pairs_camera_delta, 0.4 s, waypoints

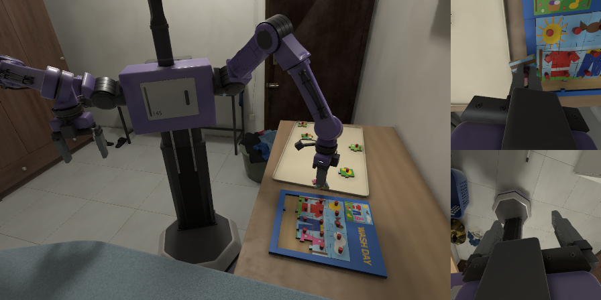R -410 15 736, 7 86 50, -99 13 -9, 94. L 346 108 904, 8 86 51, -55 46 -70, 11. Base. Camera 649, -7 -86 -50

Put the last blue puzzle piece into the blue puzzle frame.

R: position x=+0 y=+0 z=+0 rotation rx=+0.0 ry=+0.0 rz=+0.0 | L: position x=-53 y=+53 z=-84 rotation rx=+2.7 ry=+35.9 rz=+21.1 grip=-11 | base forward=+0 left=+0 turn_left=+0.0
